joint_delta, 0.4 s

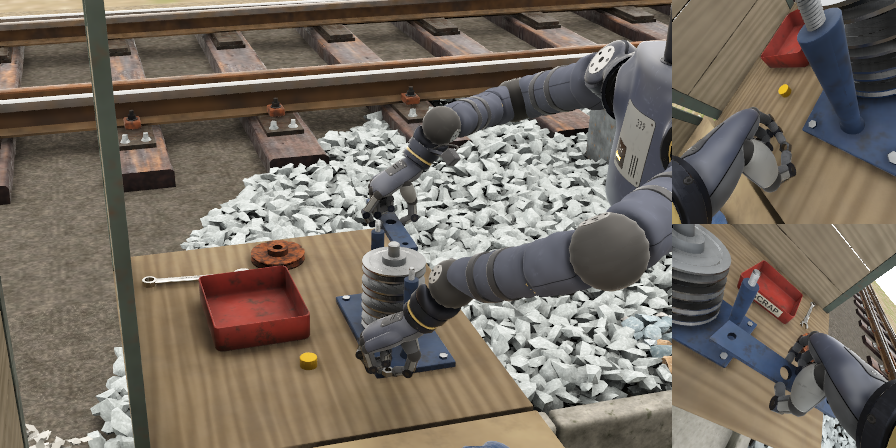R joints 38 60 -49 123 42 -69 45, 493 -232 104, 0 1 -100, 98 20 0, 21, tips 17 21 108, 17 69 108, 6 45 63, -11 43 56, -22 42 51. L joints 89 46 -121 105 41 -37 67, 546 173 31, 0 0 -100, -93 38 0, 5, tips 19 -32 107, 19 -60 108, 6 -45 63, -10 -43 56, -22 -42 51. Torso joints 719. Base. Camera 715 1505 929, -6 -90 -42, -100 7 -1

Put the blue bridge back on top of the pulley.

R628377486516525327546485t501516494i503485493m500499501r500500500l500500500 L501501500501500500500495t500494498i501509495m500500500r500500500l500500500
